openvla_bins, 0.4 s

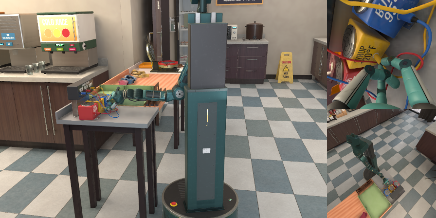R -379 -9 2073, -73 60 33, 66 74 11, 16, tips 0 29 105, 7 4 147, -11 6 151. Base. Camera 645, -2 -95 -30

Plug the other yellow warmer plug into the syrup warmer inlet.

135 129 127 128 128 128 2 128 128 126 128 128 128 128 128 128 128 128 128
